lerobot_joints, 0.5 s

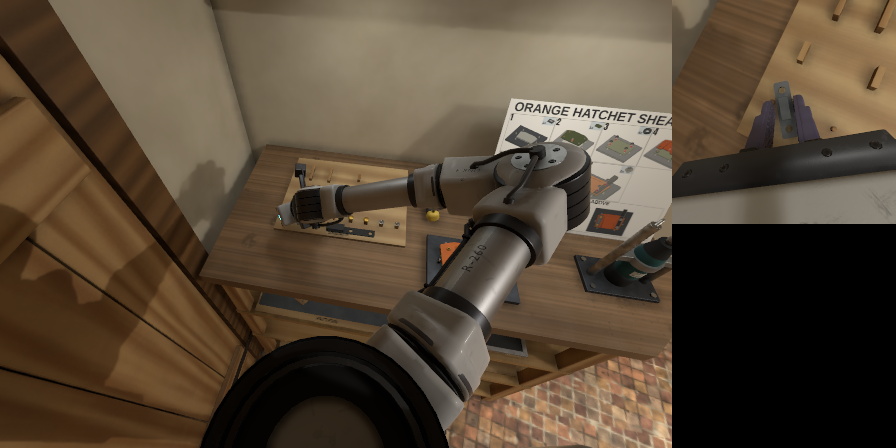R joints 54 99 -118 122 -143 41 76, 763 54 29, 60 22 -77, 35 -93 0, 24. Torso joints 657. Base. Camera 244 -6 641, 61 -5 -79, -9 -100 0
{"j1.pos": 53.9, "j2.pos": 99.2, "j3.pos": -118.4, "j4.pos": 121.6, "j5.pos": -142.5, "j6.pos": 40.9, "j7.pos": 76.3, "grip.pos": 22, "t1.pos": 657.3, "forward.pos": 0.0, "left.pos": 0.0, "turn_left.pos": 0.0}

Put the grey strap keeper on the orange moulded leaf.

{"j1.pos": 53.9, "j2.pos": 99.2, "j3.pos": -118.4, "j4.pos": 121.6, "j5.pos": -142.5, "j6.pos": 40.9, "j7.pos": 76.3, "grip.pos": 0, "t1.pos": 657.2, "forward.pos": -0.1, "left.pos": -0.1, "turn_left.pos": 0.0}
